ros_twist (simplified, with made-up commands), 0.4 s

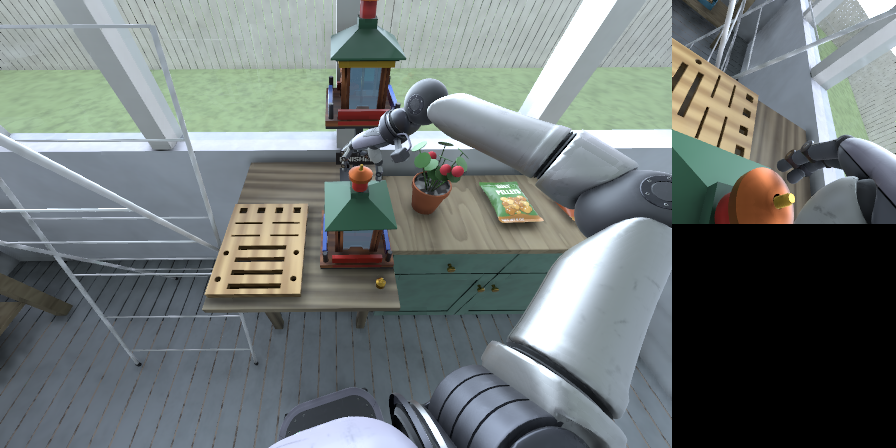R 548 -201 1070, 1 -1 -100, 71 71 1, 70, tips 13 -2 104, 20 80 105, 6 81 105, -8 34 55. Base. Head -15 51. Camera 124 -23 1438, 61 -17 -78, -27 -96 0

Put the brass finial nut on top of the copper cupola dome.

twist: {linear: {x: -0.026, y: 0.007, z: 0.074}, angular: {x: 0.00, y: 0.00, z: 0.00}}
gripper: {position: 0.071}
thumb: {thumb_x: 0.000, thumb_y: 0.000, thumb_z: 0.000}
index: {index_x: 0.000, index_y: 0.000, index_z: 0.000}
middle: {middle_x: 0.000, middle_y: 0.000, middle_z: 0.000}
ring: {ring_x: 0.000, ring_y: 0.000, ring_z: 0.000}
cmd_vel: {linear: {x: 0.000, y: 0.000}, angular: {z: 0.000}}
head: {pan: 0.00, tilt: 0.00}
